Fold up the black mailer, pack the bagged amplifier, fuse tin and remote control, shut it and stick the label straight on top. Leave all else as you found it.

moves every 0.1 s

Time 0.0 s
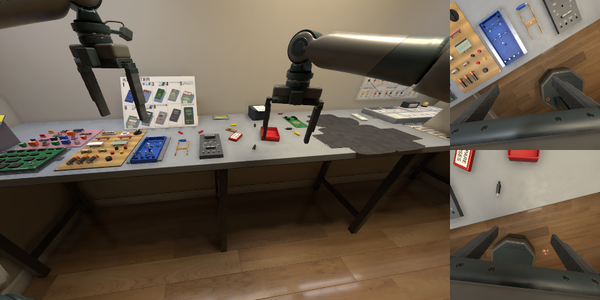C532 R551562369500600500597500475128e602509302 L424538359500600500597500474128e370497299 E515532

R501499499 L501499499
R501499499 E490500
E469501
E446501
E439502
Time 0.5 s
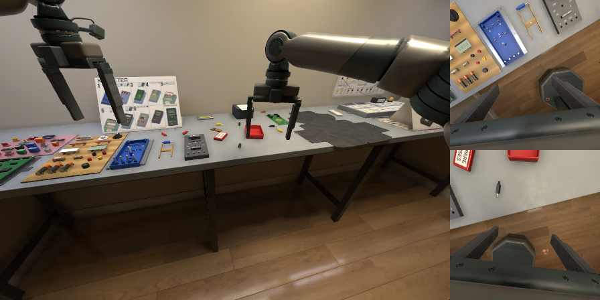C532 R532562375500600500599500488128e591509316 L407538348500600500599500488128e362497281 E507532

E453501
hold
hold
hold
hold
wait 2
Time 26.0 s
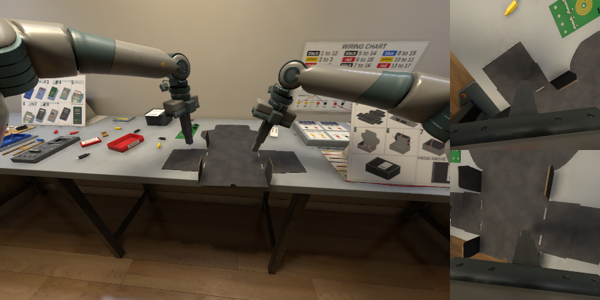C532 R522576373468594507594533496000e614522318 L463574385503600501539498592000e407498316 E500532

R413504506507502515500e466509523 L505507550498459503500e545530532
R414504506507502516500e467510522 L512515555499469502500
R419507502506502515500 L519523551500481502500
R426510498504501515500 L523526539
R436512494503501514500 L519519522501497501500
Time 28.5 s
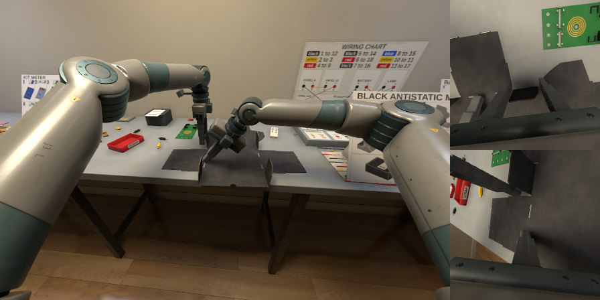C532 R478588373442580516580560497000e597533330 L474583406499600500504500600068e434515331 E500532

L514500497
L507499494
L502495493
L499489491
L499483489
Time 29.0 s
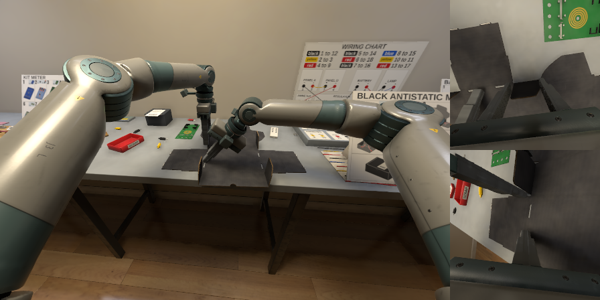C532 R478588373442579516580560497000e597534330 L478582405499600500504500600069e435514331 E500532

L499479485
L499478479
L499477474
L499480469499502499500
L499484466498505499500e483480487
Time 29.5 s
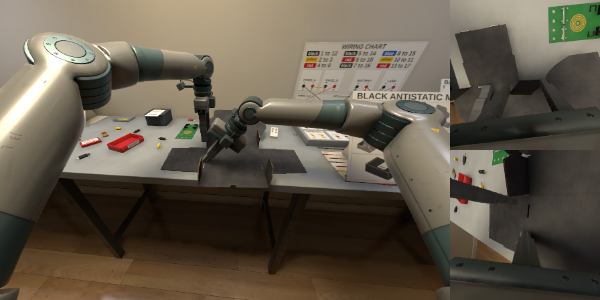C532 R478588371441579515580560497000e597533330 L477575399499600503504497600074e429506326 E500532

L497489463495509500500
L496493462493512500500
R500504503501500499500 L495499466493514500500
L494505469493515500500
L494510472493515500500
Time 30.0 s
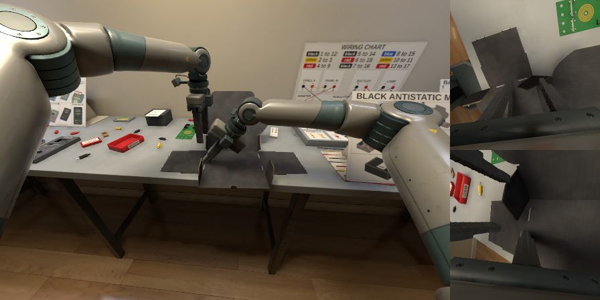C532 R478588372442580515580559497000e596534331 L476570387500600501519499598069e421499321 E500532

L495513474493514500500
L495516478494510501500
L496517482495507501500
L497515487
R501502502 L498513492495502501500
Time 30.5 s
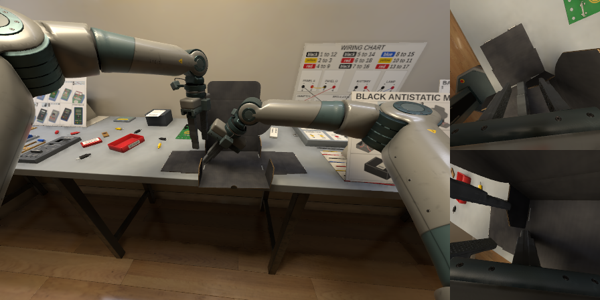C532 R478588373442580515580559497000e596534332 L475572378501600497532503595068e415499320 E500532

R507494500501501498500
R514484496501501496500
R521478484503502492500
R523477470506503488500e507458484
R524485452510504481500e499443480
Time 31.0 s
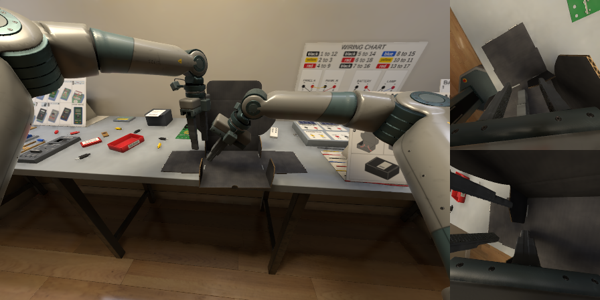C532 R484583368448583519584554497000e599527328 L475572377501600495533504594068e415499320 E500532

R522493439511506476500e484434479
R513498430510505474500e465434482
R502501429506504475500e447441487
R485504437500501477500e431454494
R471507449495500480500e422469501
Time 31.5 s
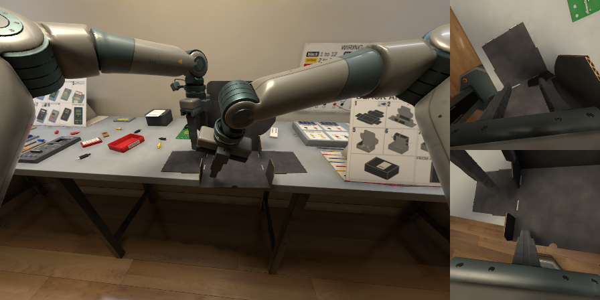C532 R488581342479592532597523497000e585501322 L475572377501600495533505594068e415499320 E500532

R464508471493499484500e426486506 L499510500
R465507490493499489500e440498507
R476504501e463504506
R488502503498500497500
hold
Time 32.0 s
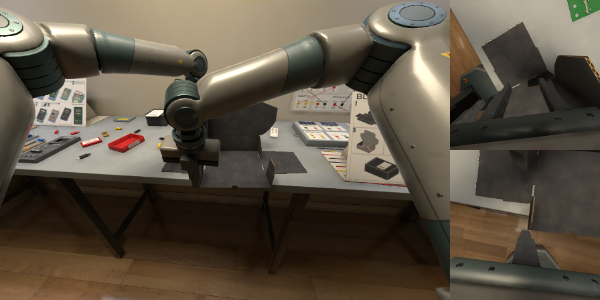C532 R476584335494597525600507496000e563498323 L475572377501600495533505594068e415499320 E500532

R500500500500500500500
hold
hold
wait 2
R501500501
hold
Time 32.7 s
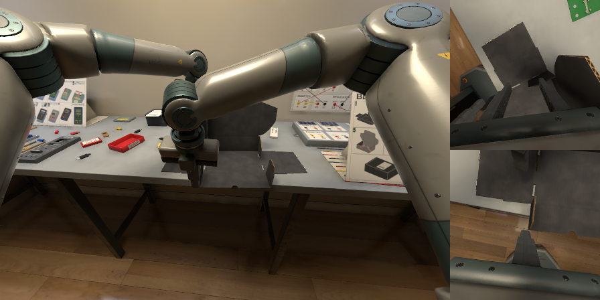C532 R476584336494597525600507496000e562498323 L475572377501600495533505594068e415499320 E500532

hold
R504502501500498500500
R507503501500497500500
R507503502500497500500
R505500504
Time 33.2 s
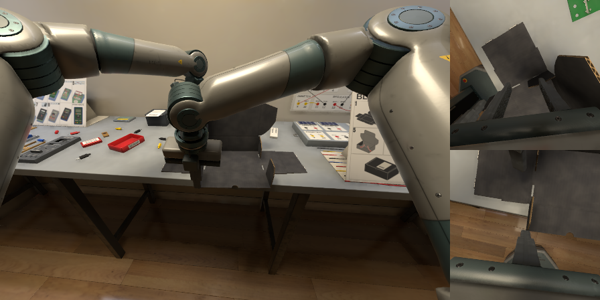C532 R478585336493597525600507499000e564499324 L475572377501600495533505594068e415499320 E500532

R502495505501499500500
R501490506502500500500
R500483509504500500500
R500479512505500500500
R500477518506501500500
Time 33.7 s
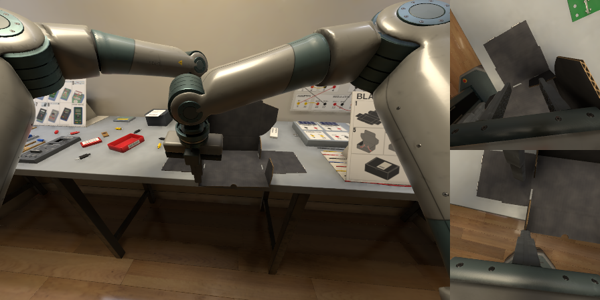C532 R478580339493596528600507500000e565497322 L475573377501600495533505594068e415499320 E500532

R501477523506501500500
R501480528506501500500
R501485531506501500500
R502491533506501500500
R502496532e499503502
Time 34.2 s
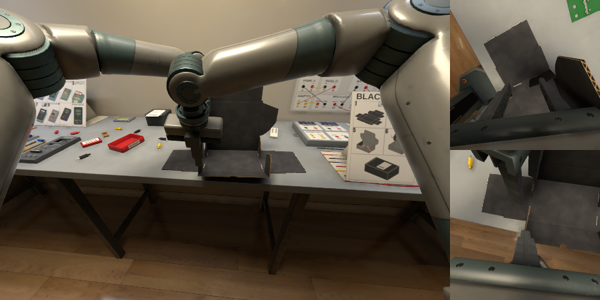C532 R478572349493593535600507500000e566495321 L475573378500600495533504594069e415499320 E500532

R502500524503500500500
hold
hold
hold
hold
